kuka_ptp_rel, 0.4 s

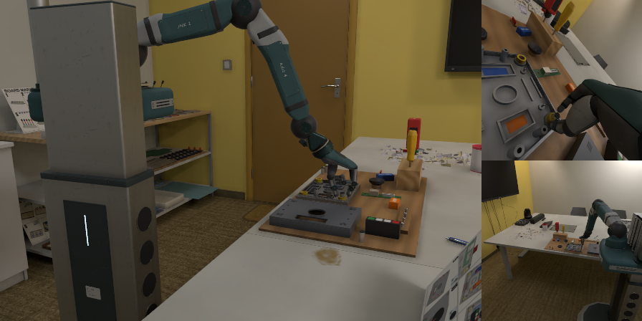R joints 70 67 91 -18 0, 283 -573 50, 1 -4 -100, 34 -94 4, 11, tips 15 29 125, 15 65 126, 7 44 70. Torso joints 737. Base. Camera -902 -705 416, 91 35 -22, 36 -93 -1

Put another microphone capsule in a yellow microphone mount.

PTP_REL {A1 0.16, A2 -1.51, A3 1.06, A4 0.44, A5 -0.12}
GRIP(9.3)
SET_index({index_x 0.3, index_y -1.1, index_z -0.1})
SET_middle({middle_x 0.0, middle_y 0.5, middle_z 1.7})
